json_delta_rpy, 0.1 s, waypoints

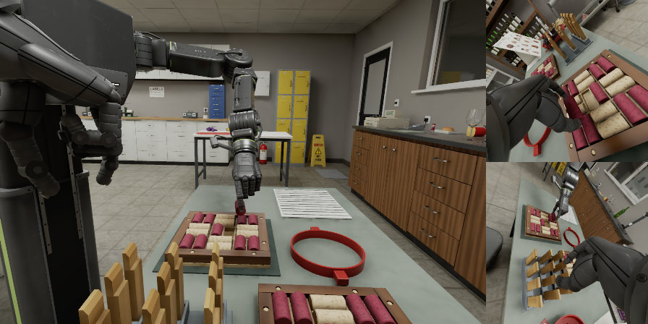R 452 -300 242, 0 0 -100, 34 94 0, 15, tips 12 20 104, 13 60 105, 5 36 62, -9 34 55, -18 32 50. L 461 74 86, 0 0 -100, -41 91 0, 29, tips 13 -11 104, 12 -67 105, 5 -38 53, -9 -35 47, -18 -35 43. Base. Camera 652 -443 301, -33 92 -21, 94 34 2

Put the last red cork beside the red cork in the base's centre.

{"right": {"position": {"x": 0.5, "y": 0.4, "z": 0.0}, "rotation": {"roll": -0.1, "pitch": -0.3, "yaw": 0.3}, "grip": 0.18, "thumb": {"thumb_x": 0.2, "thumb_y": 1.4, "thumb_z": 0.1}, "index": {"index_x": -0.3, "index_y": -1.0, "index_z": 0.0}, "middle": {"middle_x": 0.0, "middle_y": 0.4, "middle_z": -0.2}, "ring": {"ring_x": 0.0, "ring_y": 0.0, "ring_z": 0.1}, "little": {"little_x": 0.6, "little_y": 0.1, "little_z": -0.5}}, "left": {"position": {"x": -14.1, "y": -33.9, "z": -17.8}, "rotation": {"roll": -0.3, "pitch": 0.2, "yaw": -5.2}, "grip": 0.16, "thumb": {"thumb_x": 0.9, "thumb_y": -16.0, "thumb_z": -2.6}, "index": {"index_x": 1.6, "index_y": 15.4, "index_z": -2.6}, "middle": {"middle_x": 0.0, "middle_y": 0.5, "middle_z": 0.7}, "ring": {"ring_x": 0.7, "ring_y": 1.1, "ring_z": 0.6}, "little": {"little_x": 0.5, "little_y": 0.5, "little_z": 0.4}}, "base": {"forward": 0.4, "left": 0.3, "turn_left": 0.0}}
